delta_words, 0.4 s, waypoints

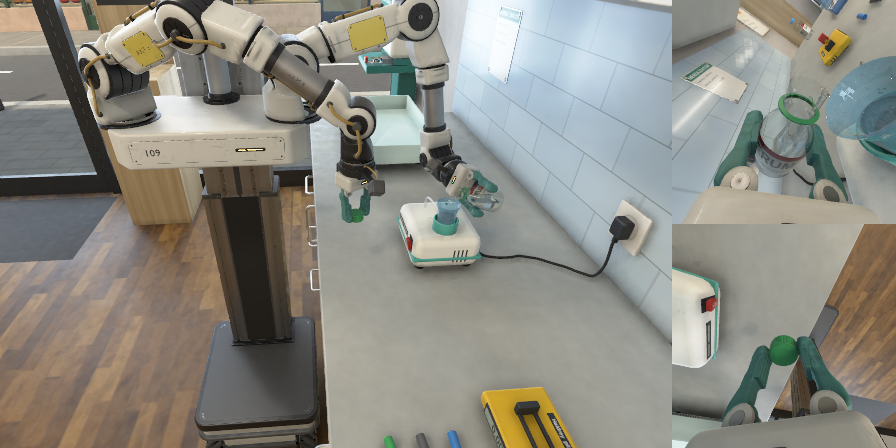R 38 441 692, 0 100 0, -80 0 -60, 28. L 304 436 727, 32 7 -94, -28 96 -3, 46. Camera 1496, 0 56 83, 100 1 0

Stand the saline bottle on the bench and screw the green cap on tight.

R right 0 close 10 L right 2 down 8 tipnear 1 tipleft 18 close 9
